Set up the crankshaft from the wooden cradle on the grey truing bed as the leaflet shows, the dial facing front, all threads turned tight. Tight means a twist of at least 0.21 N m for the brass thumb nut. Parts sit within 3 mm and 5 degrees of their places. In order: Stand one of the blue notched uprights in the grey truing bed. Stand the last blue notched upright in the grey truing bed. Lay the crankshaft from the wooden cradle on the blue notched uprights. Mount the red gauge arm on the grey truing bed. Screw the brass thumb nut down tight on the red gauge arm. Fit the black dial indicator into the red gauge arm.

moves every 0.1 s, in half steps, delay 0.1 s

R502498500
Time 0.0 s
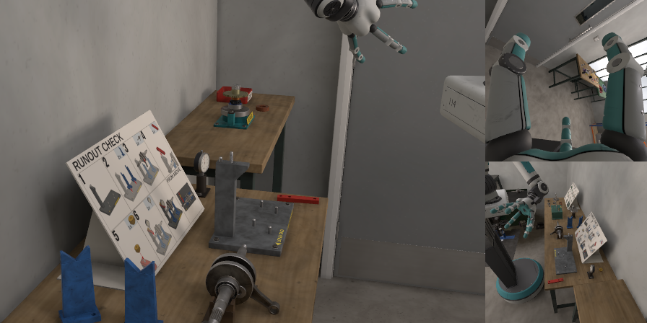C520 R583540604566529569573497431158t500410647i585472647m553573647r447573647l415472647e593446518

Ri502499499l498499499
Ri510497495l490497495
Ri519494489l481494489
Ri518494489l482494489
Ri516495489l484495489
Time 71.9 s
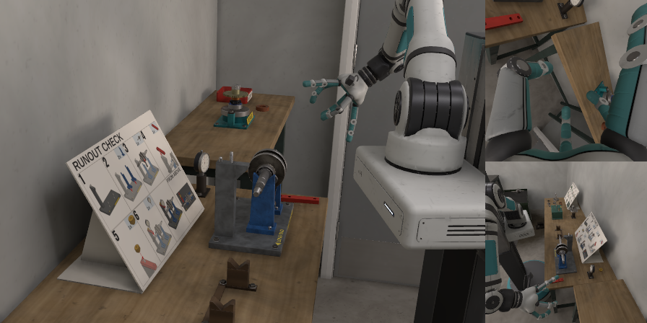C520 R563613669427568499484485598075t500457647i613464629m525535647r470541647l388463630e598515585

R496520472526450482500t500505500m497496500r507491500
R494520472526448482500t500503499m498498499r501499499
R494520472526448484500t500513496i496501503m493490497r505494498l503501503
R496518470526448486500t500501500i500499500m499498500r501498500l499500500
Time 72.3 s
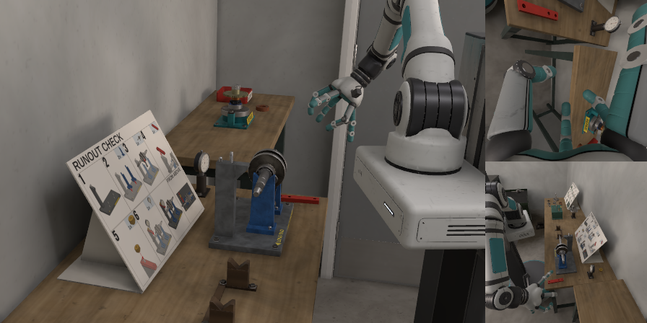C520 R563617664438577489451472582063t500462646i613464629m522531646r475534646l388463629e596514585

R496520470526448488500i501500499r502497501
R494520470524446488500t500497502m501501501r500501501
R494522468524446490500t500509497i497501503m495494498r504494498l502501502
R494524468524446492500t500499500i501500500m501501500r501498500l499500499
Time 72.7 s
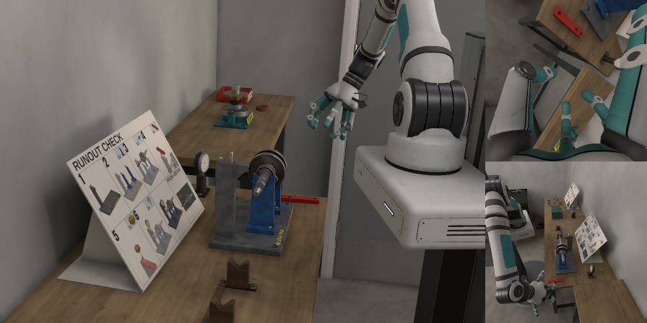C520 R563622657451585482420465549058t500464646i613464629m521529646r477532646l388464630e592513584

R492524466522446492500t500497501
R492524464522446492500
R490526464522444494500l497499497
R490526464522444494500
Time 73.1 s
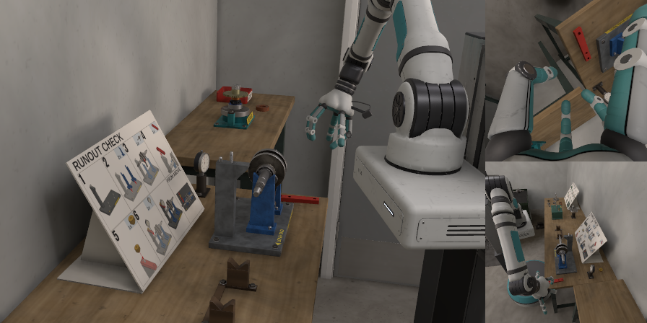C520 R562628650464591479407464505057t500464646i612464630m522529646r478530646l389464631e587510582

R488524464522444494500i502499498
R488522464522444494500l498499498
R486522464520444494500
R484522466520444494500i500500499
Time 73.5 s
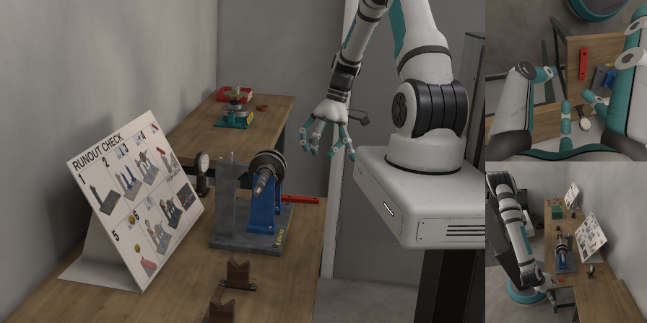C520 R559634642476596482413471460058t500463647i613463629m522530646r478530646l388464630e583507578

R484522466520444494500
R480520466520444494500
R478520466518444494500
R476520464516444492500i500500501
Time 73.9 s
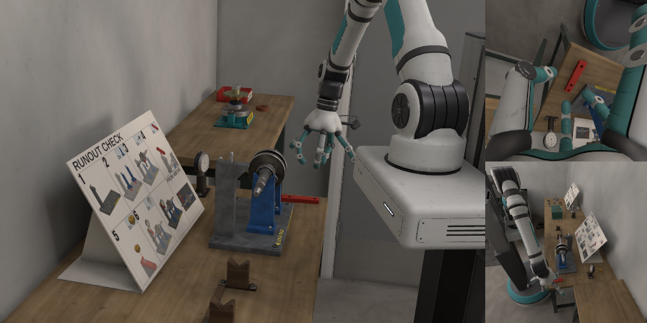C520 R556640635487599489438484423058t500463647i612464629m522530646r478530646l387463629e578504574

R472522464516444490500
R464522464514448490500i500500501
R462520464512454490500l501500500
R466514470508468494500
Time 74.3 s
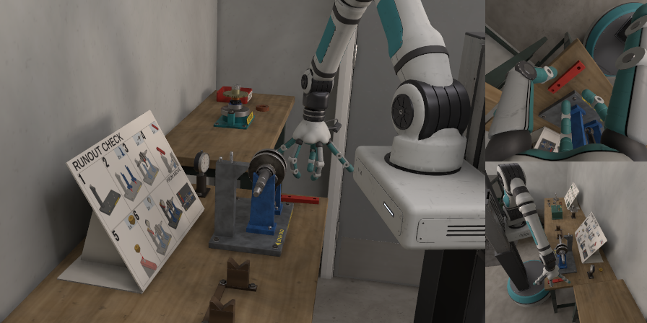C520 R549645628497600497474497403058t500463647i613464629m522530646r478530646l387463629e572502571

R474510478504482496500
R486504490l496499497
Rl496499496
Ri502499498
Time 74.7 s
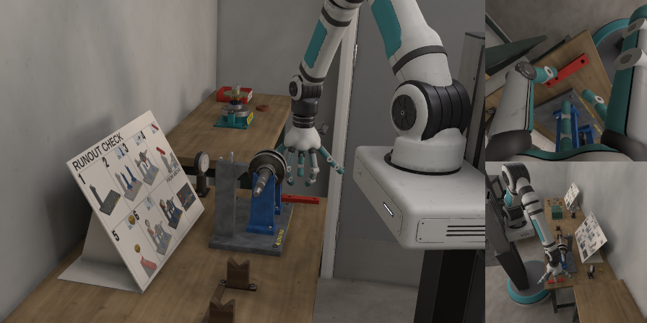C520 R544647624501600500486500401058t500463647i611464631m522530646r478530646l389464631e567502569

Rl499500499
hold
hold
R502498498
R504498498
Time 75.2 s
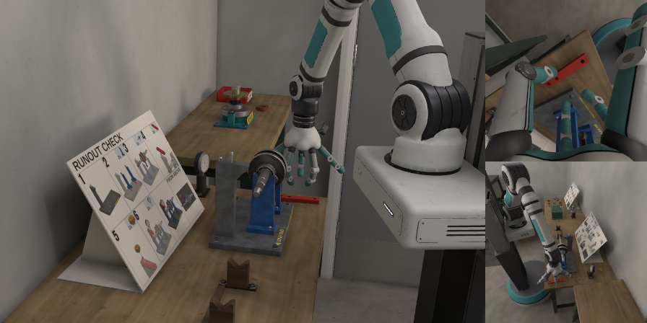C520 R545647624500600500486500401058t500463647i613463629m522530646r478530646l387463629e567502569

hold
Ri499500500
hold
hold
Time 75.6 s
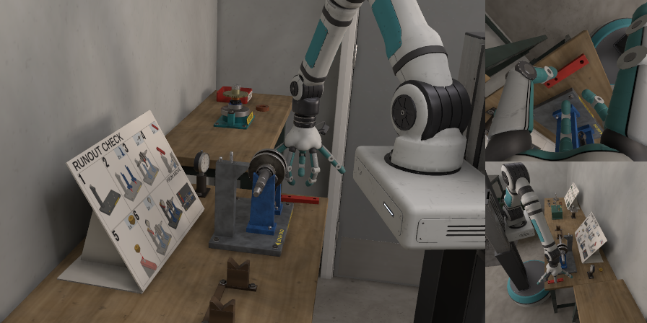C520 R545647624500600500486500401058t500463647i612463630m522530646r478530646l387463629e567502569

R498526500t500503500m498498500r502498500
R498552502t500505500i501500500m496495500r504495500
R498560502t500505500m494493500r506492500
R498552502t500505500m498497500r503496500
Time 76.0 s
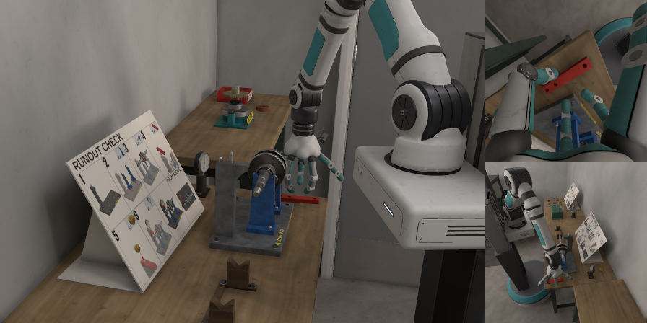C520 R545654625501600500486500401051t500467647i613463628m520527646r480527647l387463629e566505573

R500538498502500502500t500505500m498497500r503496500
R500524498t500503499m499498499r502498499
R502510498t500509496i497501502m495492497r506492497l504501504
Rt500501500i499500500m499499500r501499500l500499500
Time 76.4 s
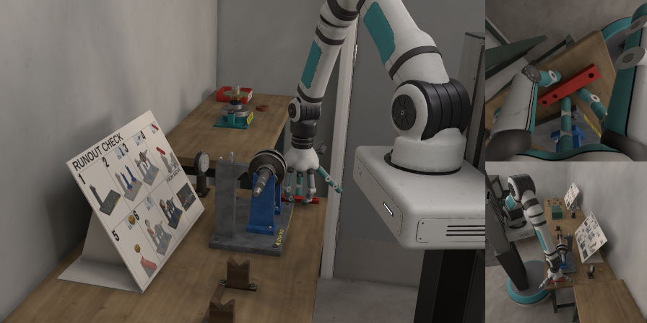C520 R544662625500600500486500401040t500472646i613463629m517523646r484522646l387463629e564511578

Rt500502500i499500500m499499500r501498500l501500501
Rt500506498i496501503m497497498r503496498l502501502
Rt500513494m494492495r506491495l505502505
R500500498t500520489i495502504m489485491r511485491l507502506
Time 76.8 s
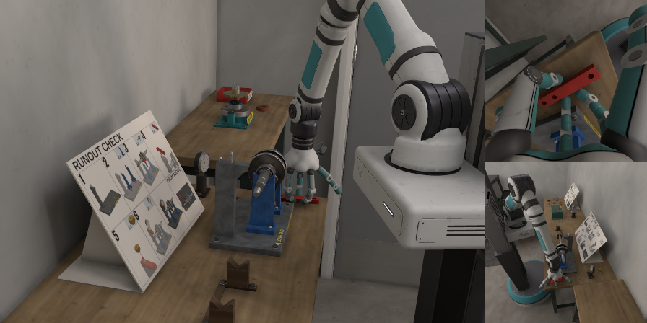C520 R545662625500600500486500401028t500479644i609464632m514519644r487518645l389464631e564511578

R500502498t500519488i494502504m489485490r511484489l507502506
Rt500519488i494502505m491486492r510484490l506502505
Rt500519488i495502504l505502504
Ri495502504m494486493r508484490
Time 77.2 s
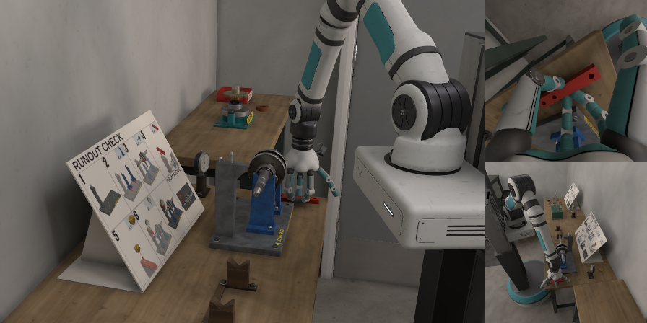C520 R544663625500600500486500401018t500483642i603466637m508515642r491515643l397466638e564512578

R500500500i494502504m494485492r507483490
Ri493502504l502501501
Ri493502504m495485492
Rt500520487i494502503
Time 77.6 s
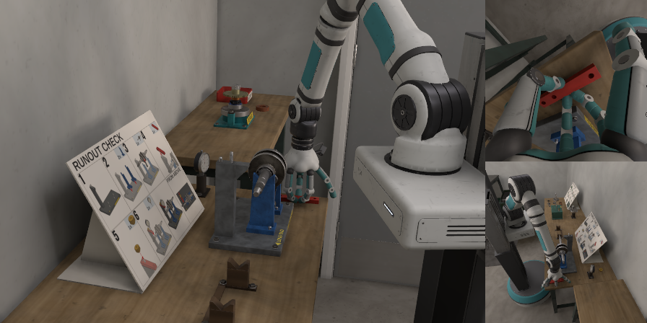C520 R544663625500600500486500401018t500483642i596469641m508515642r491515643l401468640e564512578

Ri495502503r506483490l503501502
R500492498i496502502l505501503
R500484498
R500472498m496484491r506482489l502501501
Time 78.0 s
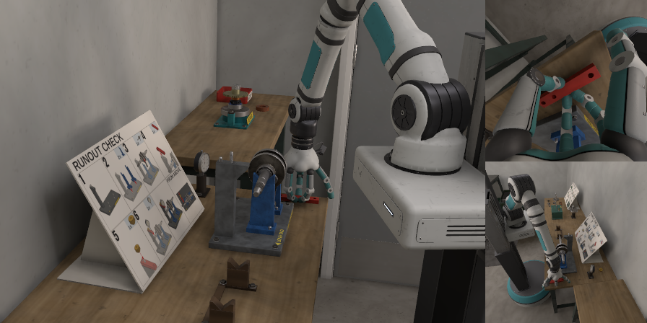C520 R544662625500600500486500401018t500483643i590471644m509515643r491515643l404469642e564511578

R500462498l501501501
R500456498
R502460498
R502474498m496484491r505482489l500500499
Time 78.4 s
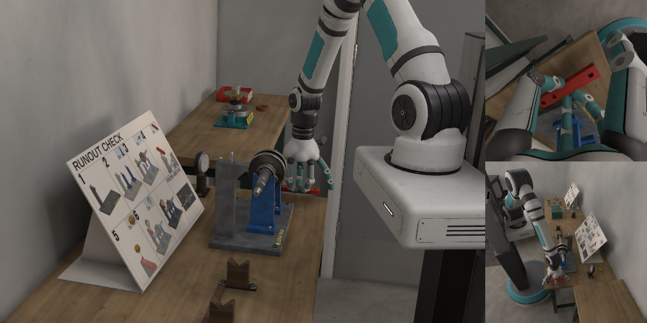C520 R544653625500600500486500401018t500483643i589471645m509515643r491514643l405470643e566506573

Rl499499499
R500496498498500498500
Rt500521486m497484491r504482489l503501501
R500498500500500500500l503501501
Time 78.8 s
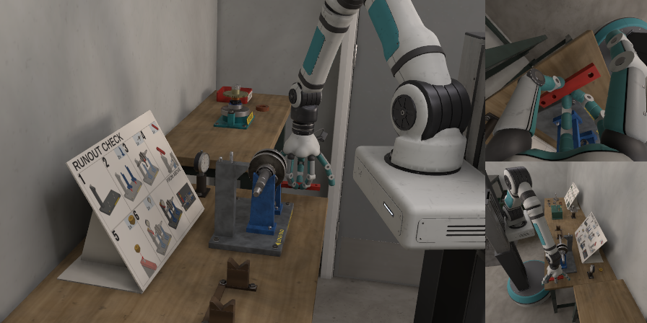C520 R544652625500600500486500401018t500482643i589471645m509514643r491514643l405469642e566505572

R502494498
R512476492l503501501
R522456484
R534432474500502500500m498484492r503481490
